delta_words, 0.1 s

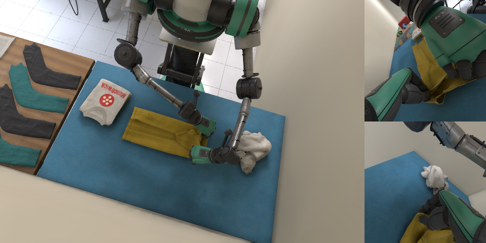R 202 984 332, 3 100 0, 96 -3 -27, 2, tips 15 35 125, 23 52 126, 3 51 126, -13 47 121, -28 49 109. L 159 983 204, 1 100 -1, 96 -1 -27, 0, tips 13 -37 126, 18 -50 125, 4 -51 126, -13 -47 122, -28 -49 110. Base. Camera 1031, 8 93 35, 100 -9 0

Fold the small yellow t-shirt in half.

R left 7 up 14 away 2 tipaway 0 close 2t502524491i497485494m501493497r500500500l500500500 L left 6 up 14 away 2 tipaway 0t505470489i501514494m501509495r500500500l500500500 B500500500
